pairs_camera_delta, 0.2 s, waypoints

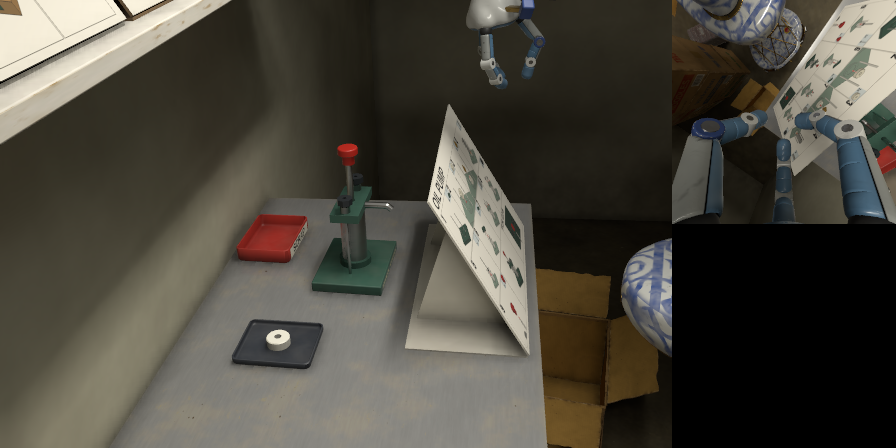R 285 -245 1189, 29 87 40, -95 21 25, 34, tips 0 -30 145, 20 11 144, -20 11 144. Base. Camera 721, -8 -88 -47

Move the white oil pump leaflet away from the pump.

position x=-6 y=+8 z=+0 rotation rx=+1.3 ry=+4.9 rz=+1.3 grip=+15 thumb thumb_x=+0 thumb_y=-3 thumb_z=+1 index index_x=+9 index_y=+5 index_z=+2 middle middle_x=-9 middle_y=+5 middle_z=+2
